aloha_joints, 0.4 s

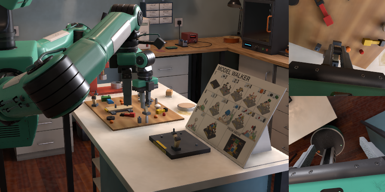R joints 133 65 -100 125 -59 103 -110, 398 -298 1111, 0 0 -100, -14 -99 0, 110. L joints 105 55 -114 102 96 -77 -20, 586 326 871, 0 -1 -100, 90 43 0, 17. Torso joints 544. Base. Camera 215 -1369 1425, 20 94 -28, 98 -21 -1
[1.834, 0.955, -1.984, 1.773, 1.683, -1.340, -0.353, 0.15, 2.317, 1.142, -1.754, 2.182, -1.030, 1.794, -1.925, 1.00, 0.544, 0.000, 0.000, 0.000]

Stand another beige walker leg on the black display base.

[1.876, 0.814, -1.942, 1.714, 1.757, -1.394, -0.343, 0.00, 2.317, 1.141, -1.754, 2.181, -1.030, 1.794, -1.925, 1.00, 0.544, 0.000, 0.000, 0.000]
